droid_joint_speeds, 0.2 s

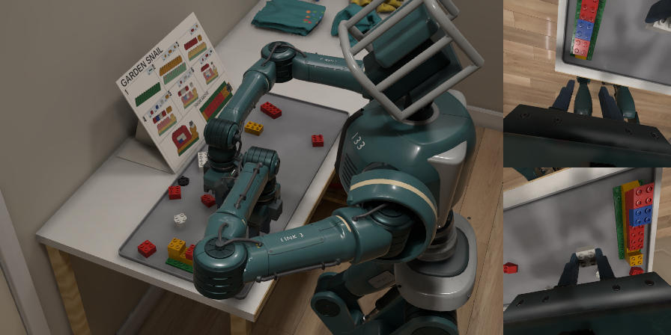R joints 88 14 -92 96 -92 88 93, 416 7 116, -1 -1 -100, 20 98 -2, 30. L joints 96 40 -97 133 91 -86 82, 305 115 140, 1 2 -100, -19 -98 -2, 46. Torso joints 357. Base. Camera 73 1073 1188, 19 -73 -65, -97 -25 -1

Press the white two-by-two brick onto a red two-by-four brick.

[-0.05, -0.92, 0.00, -1.06, -0.01, -0.01, -0.13, 0.82, 0.00, 0.00, 0.00, 0.00, 0.00, 0.00, 0.00, 0.58, 0.000, 0.000, 0.000, 0.00]
